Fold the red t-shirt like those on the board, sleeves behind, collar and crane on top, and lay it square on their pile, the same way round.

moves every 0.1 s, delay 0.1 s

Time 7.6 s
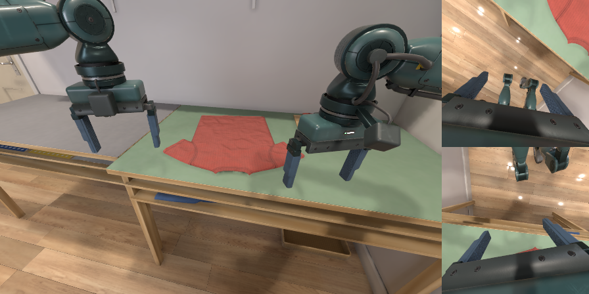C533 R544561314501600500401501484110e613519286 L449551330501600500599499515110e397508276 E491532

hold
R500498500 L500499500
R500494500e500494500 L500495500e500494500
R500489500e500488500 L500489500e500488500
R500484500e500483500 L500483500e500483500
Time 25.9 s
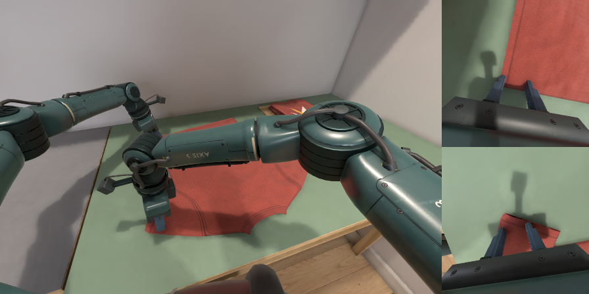C539 R458610309491600496456499590042e535536297 L438609393526596514545500411042e407545313 E511539

hold
R500503501500500500490 L501502499500500500490
R500503502500500500490 L501502498500500500490
R499503503500500500490e501506500 L501502498499500500490
R499503502499500500492e501508500 L500502498499500500494
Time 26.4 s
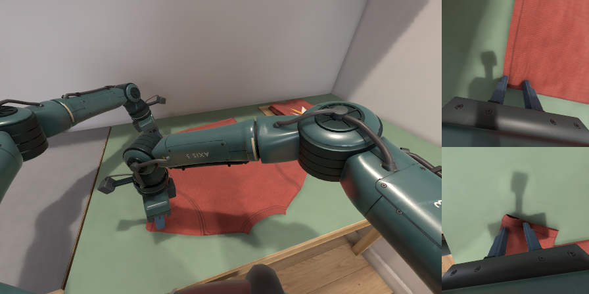C539 R458609309491600496456499590032e535537297 L439609393526596514545500411029e406545313 E511539

Re500506500 Le500498500
hold
R500503501
hold
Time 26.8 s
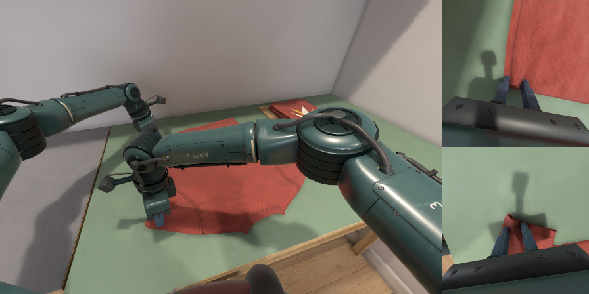C539 R458610310491600496456500590026e535538297 L439609393526596514545500411026e406545313 E511539

L500502500
hold
R500503500500500500503
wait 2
R500503501500499499490 L500502499500500500490
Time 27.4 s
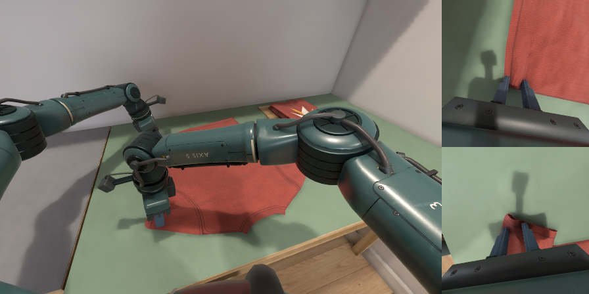C539 R458610309491600496456500590028e535538297 L439609393526596514545500411026e406545313 E511539

R500503502500499499490e499507500 L501502498500500500490
R500503502500500500490e500510501 L501502498499500500490
R499503502500500500493e501510501 L501502498
R500503501500500500500e500506501
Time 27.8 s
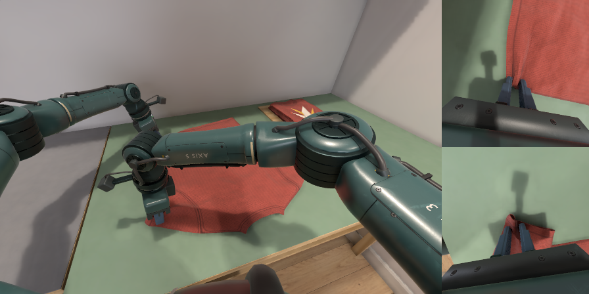C539 R458609310492600496455500590013e535541297 L439609392526596513545500411013e405545312 E511539

R500503500e500503501
Re500502500
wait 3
R500503501500500500494 L500502499500500500493
R499503502500500500494e499505500 L500502498500500500493
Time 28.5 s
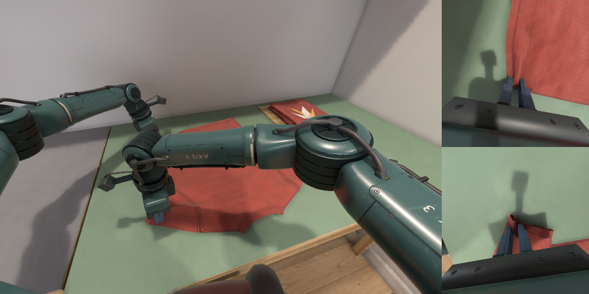C539 R458609310492600496456500590013e535541297 L439609392526596513545500411013e405544312 E511539

R499503503500500500494e500510500 L500502497500500500494e497502499
Re501511500 L500502498e498498499
Le499498499
R500503501
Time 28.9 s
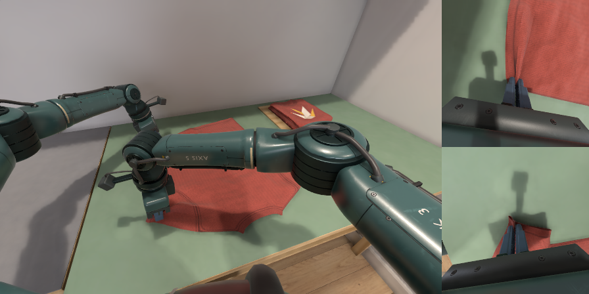C539 R457609311491600496456499590004e535544297 L440609391526595514545501411004e404544312 E511539

L500502500499500500490
hold
hold
hold
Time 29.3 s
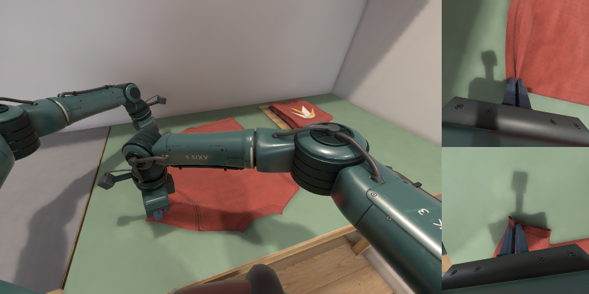C539 R457609311491600496456499590004e535544297 L440608391526596514545500411004e404544312 E511539

hold
R502497502499500501500 L501499500500500502500
R504491503498500503500 L502497500501500503500
R507487503498500504500 L503494501502500504500
R509485504499500504500 L503492502502500504500
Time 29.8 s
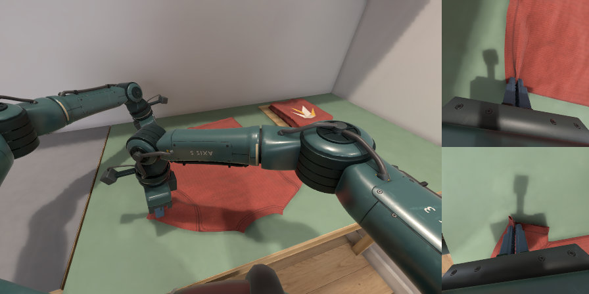C539 R459606312488599494456500590004e539543298 L440607391522596515545503411004e404542312 E511539

R510484505499500504500 L504492503502500504500
R511484506498500504500 L504493503502500505500
R512485506498500504500 L505492503502500505500
R513484506498500504500 L506492503502500505500
